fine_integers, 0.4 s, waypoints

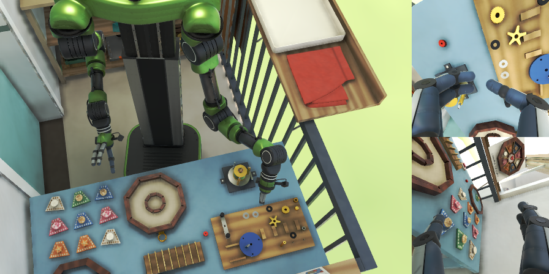R 392 -169 153, 99 7 -15, 16 -26 95, 126, tips 0 -75 146, 12 74 147, -12 74 147. L 476 486 126, -4 1 -100, 98 -18 -4, 18, tips 0 18 129, 12 -17 131, -12 -17 131. Base. Camera 1011 209 1674, -45 2 -89, -1 100 3
39152,-16890,15315,14978,12239,13629,12610,0,-7490,14557,1151,7373,14670,-1152,7372,14670,47581,48638,12577,-23890,-19884,463,1754,0,1780,12933,1151,-1663,13085,-1152,-1706,13082,0,0,0

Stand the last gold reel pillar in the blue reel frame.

39160,-16891,15309,14988,12232,13637,12610,0,-7483,14560,1152,7360,14675,-1151,7360,14675,64530,55620,11805,-22820,-21603,86,1755,0,1774,12938,1151,-1673,13077,-1151,-1639,13081,0,-19,-3
